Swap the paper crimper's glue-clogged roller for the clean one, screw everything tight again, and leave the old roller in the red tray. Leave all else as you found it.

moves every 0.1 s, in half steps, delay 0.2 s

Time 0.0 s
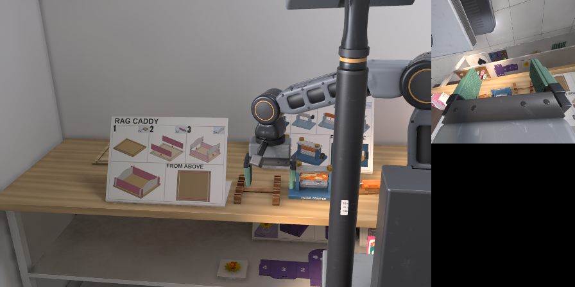C522 R529632509500600500402500520094e602560471

hold
R500494500
R500482500e500482500
R500468500e500464500
R500456500e500456500
R500448500e501458498
R500450500e501458498
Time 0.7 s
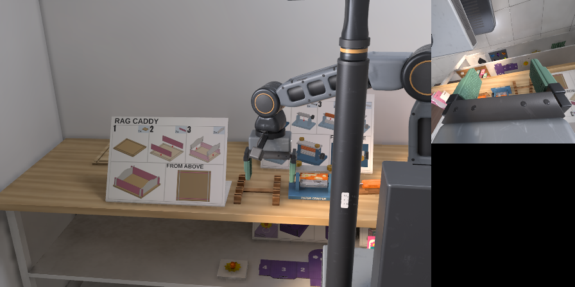C522 R529625509500600500402500520094e602554471

R500456500e500458500
R500460500e500458500
R500460500e500460500
R501464498e500460500
R500476500e497462500
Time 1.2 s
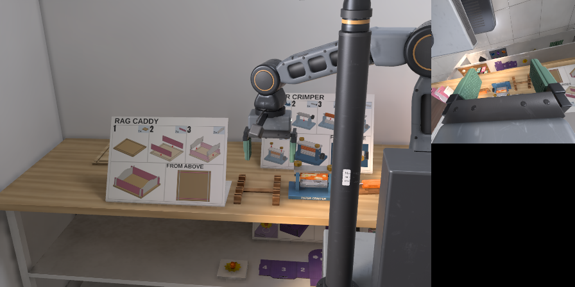C522 R529612509500600500402500520094e602542471

hold
hold
hold
hold
hold
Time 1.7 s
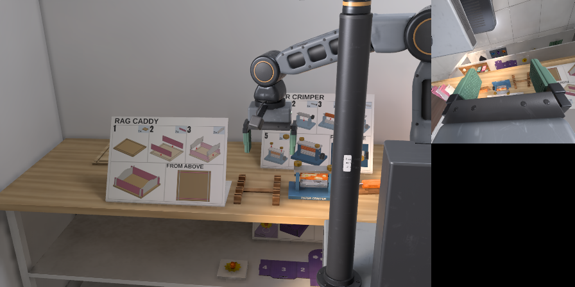C522 R529609509500600500402500520094e602538471

B500500501
B500500506
B500500516
B501500527
B501500536
B501500545
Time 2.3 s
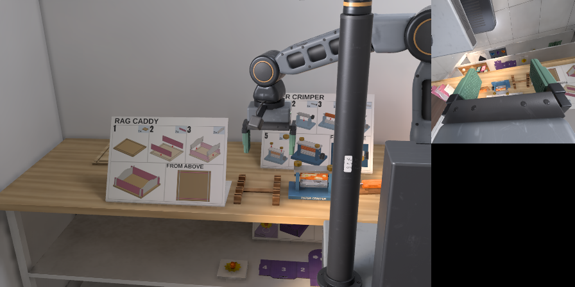C522 R527609507500600500402500517094e601538471

B501500553
R500500497 B501500559
B502500564
B502500570
B502500575
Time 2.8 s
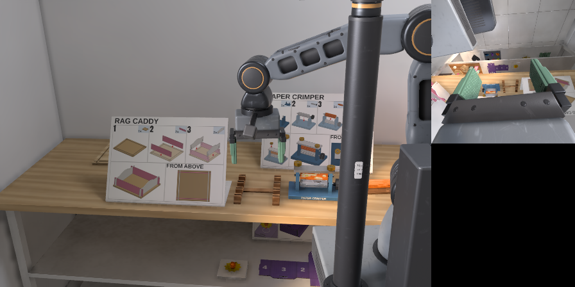C522 R518609492500600500400500498094e598538471

B502500577
B502500579
B502500580
B502500578
B501500576
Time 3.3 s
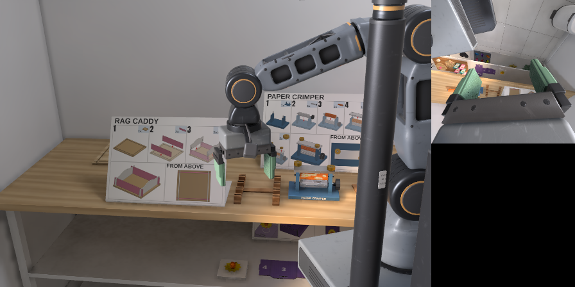C522 R511609467500600500405500469094e593538470

B501500572
B502500568
B502500563
B501500555
B501500548
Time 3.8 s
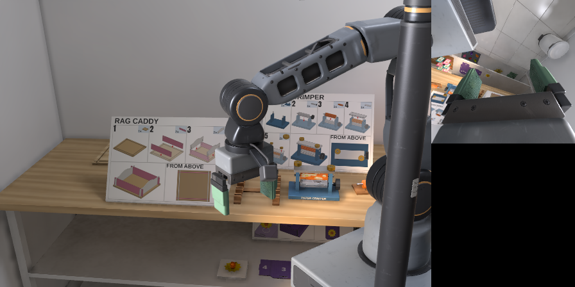C522 R512609442500600500417500444094e589538468

B501500539
B501500530
B501500520
R499498502 B500500510
B502500505
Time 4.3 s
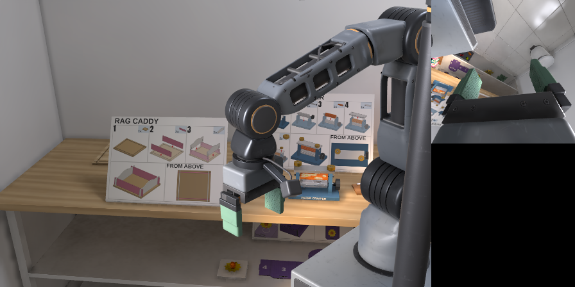C522 R515609429500600500427500432094e588538467

R500500503 B507500510
B515500522
R500500500 B524501535
B531501545
B537502554
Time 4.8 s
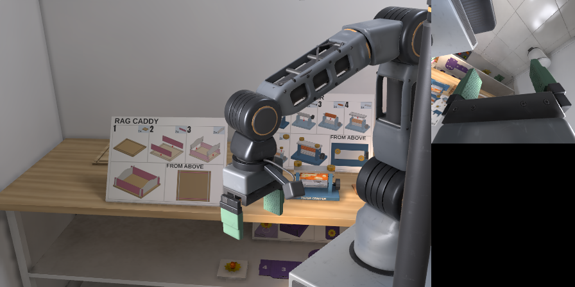C522 R513609428500600500431500428094e583538470

B542502561
B547503568
B550504573
B552504575
R501500498 B553504574
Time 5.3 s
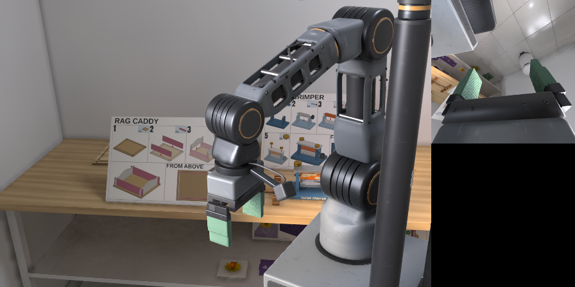C522 R505609423500600500449500414094e562538481

B553504574
B551504572
B547503567
B543503561
B537502553
